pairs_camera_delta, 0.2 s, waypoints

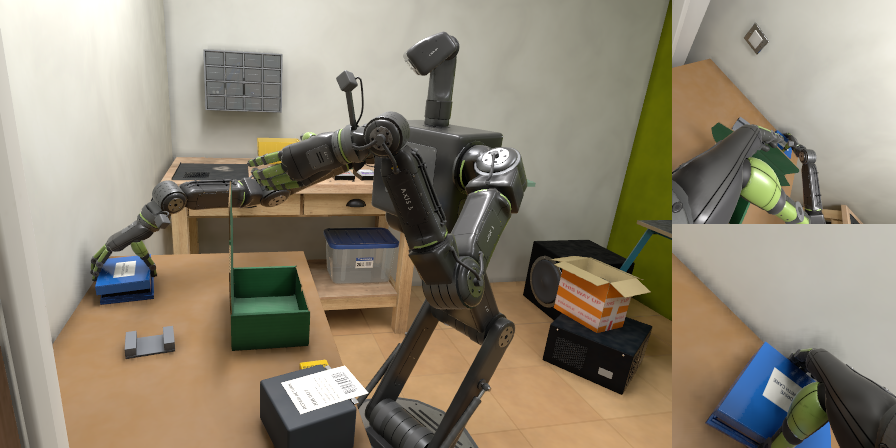R -516 126 1140, -11 94 32, -93 2 -37, 96, tips 15 -18 120, 21 111 121, 5 109 124, -12 109 120, -28 103 103. L -105 -136 877, -52 -16 84, 77 -52 38, 96, tips 15 12 123, 21 -106 124, 4 -106 125, -13 -107 122, -28 -104 102. Base. Camera 547, 5 -95 -32

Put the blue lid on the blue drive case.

R: position x=-4 y=+6 z=+5 rotation rx=-0.4 ry=+0.3 rz=-0.3 thumb thumb_x=-1 thumb_y=+5 thumb_z=+2 index index_x=+1 index_y=-7 index_z=+3 middle middle_x=+0 middle_y=-4 middle_z=+1 ring ring_x=+1 ring_y=-3 ring_z=+1 little little_x=+0 little_y=+0 little_z=+0 | L: position x=-1 y=+0 z=+0
